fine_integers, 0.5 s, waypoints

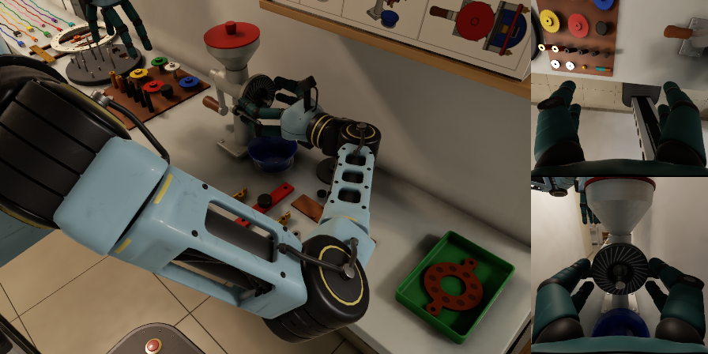R 493 -69 150, 10 99 0, 99 -10 0, 76, tips 19 -46 131, 19 46 131, -19 46 131, -19 -46 131. L 417 253 223, 0 0 -100, 0 -100 0, 112, tips 19 66 131, 19 -66 131, -19 -66 131, -19 66 131. Base. Camera -2 -539 595, 52 51 -69, 64 -76 -8
49266,-6878,14967,-12849,-11591,-12857,7593,1856,-4581,13100,1857,4631,13112,-1857,4618,13104,-1857,-4641,13116,41713,25289,22266,31405,10,-41,11170,1858,6610,13104,1857,-6607,13105,-1857,-6607,13105,-1857,6613,13102,0,0,0

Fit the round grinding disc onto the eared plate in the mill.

48623,-12807,14953,-12827,-11619,-12877,7392,1858,-4380,13098,1857,4356,13114,-1857,4402,13113,-1857,-4367,13118,41748,25267,22259,31402,10,-47,11170,1858,6610,13104,1857,-6607,13105,-1857,-6607,13105,-1857,6613,13102,3,10,-2
